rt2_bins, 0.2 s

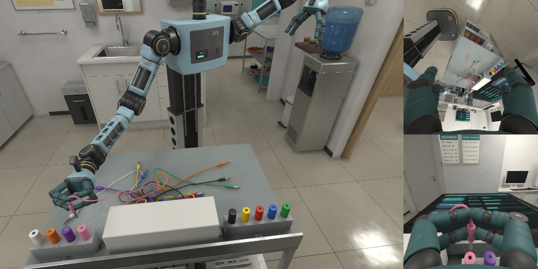R 453 -748 212, 85 -53 -1, -53 -85 0, 0, tips 19 -5 106, 19 5 106, -19 12 107, -19 -11 107. L 454 226 545, -1 -40 -91, 100 -3 0, 112, tips 19 66 131, 19 -66 131, -19 -66 131, -19 66 131. Base. Camera 991 -684 734, -66 49 -57, 60 80 -1

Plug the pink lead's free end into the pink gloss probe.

0 128 128 128 128 128 128 255 128 128 128 128 128 128 128 128 128 128 128 128 128 128 128 128 128 128 0 128 128 128 128 128 128 128 128 128 128 128 128 128 128 128
